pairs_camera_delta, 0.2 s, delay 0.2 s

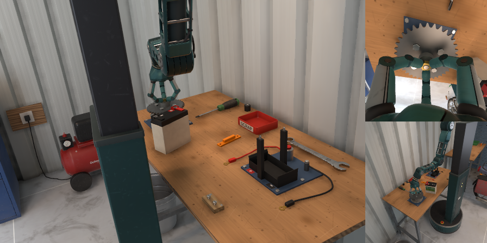R -70 -80 1355, 11 90 41, 14 40 -91, 16, tips 0 -16 136, 14 8 135, -14 8 135. Base. Camera 573, -11 -90 -41

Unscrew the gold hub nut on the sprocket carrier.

position x=+0 y=+0 z=+0 rotation rx=+1.4 ry=+12.1 rz=+5.6 grip=-1 thumb thumb_x=+0 thumb_y=-1 thumb_z=+0 index index_x=+1 index_y=+0 index_z=+0 middle middle_x=-1 middle_y=+0 middle_z=+0 | base forward=+0 left=+0 turn_left=+0.0
